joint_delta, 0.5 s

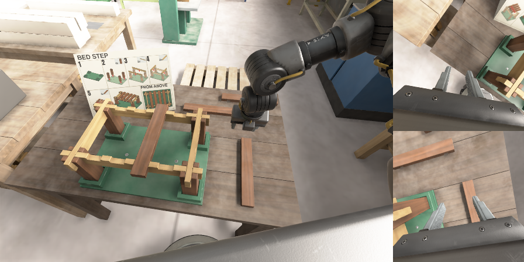R joints 105 30 -126 120 -65 -19 16, 502 -258 172, 28 -11 -95, -34 -94 1, 64. L joints 113 78 -112 110 -73 -7 -55, 478 534 256, 34 3 -94, 9 -100 0, 36. Torso joints 791. Base. Head -10 53. Camera 123 -13 698, 59 -10 -80, -17 -98 0

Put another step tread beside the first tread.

R461572514494500455430500 L500500500499500500499500 B500500500
